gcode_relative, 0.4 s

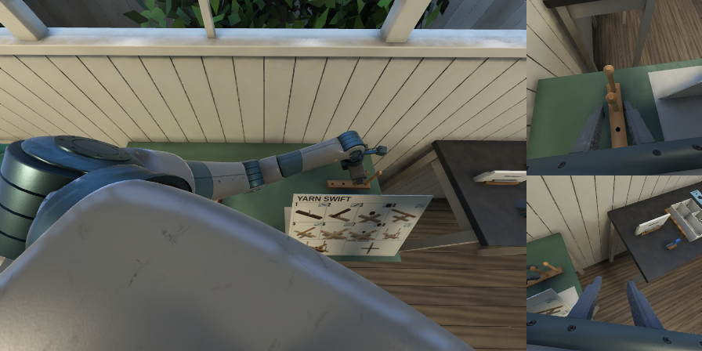R 533 -479 360, 49 -5 -87, -9 -100 0, 50. L 608 -149 91, 25 -43 -87, -87 -50 0, 39. Base. Head 29 63. Camera 110 28 788, 39 22 -89, 49 -87 0

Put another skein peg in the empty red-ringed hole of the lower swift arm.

T1 G91 G1 X0.2 Y-0.3 Z-0.2
T2 G91 G1 X3.1 Y-6.5 Z-6.6
